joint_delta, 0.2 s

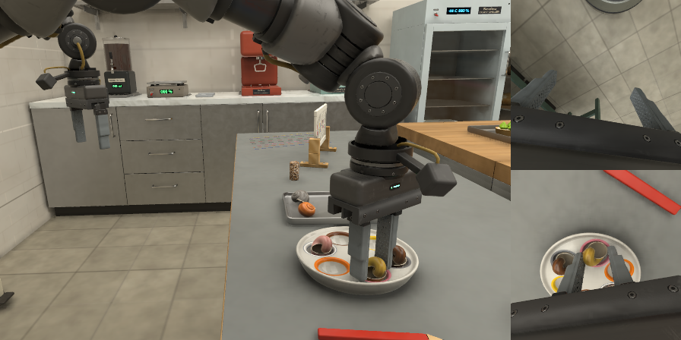R joints -49 135 1 64 -46 48 30, 506 -674 31, 0 0 -100, -97 24 0, 35. L joints 143 -10 -131 100 -30 43 -156, 457 -22 116, 0 0 -100, 0 100 0, 110. Torso joints 589. Camera 112 -851 269, 70 66 -27, 68 -73 -2

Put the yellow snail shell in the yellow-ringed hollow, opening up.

R519514485494489523487497 L500501500502500499500500
